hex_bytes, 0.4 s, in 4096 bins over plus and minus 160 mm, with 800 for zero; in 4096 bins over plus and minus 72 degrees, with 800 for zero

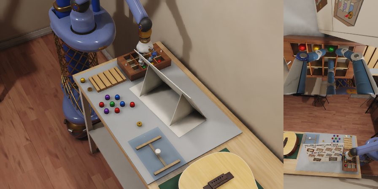R 15 1348 1502, 0 100 0, -100 0 -7, 32, tips 0 -24 146, 21 12 147, -20 12 146. Base. Camera 1441, 0 73 68, 100 0 0

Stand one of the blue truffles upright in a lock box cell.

6C1B1A70E8067F6752B188007B480083D8257FF7B4824801800800800
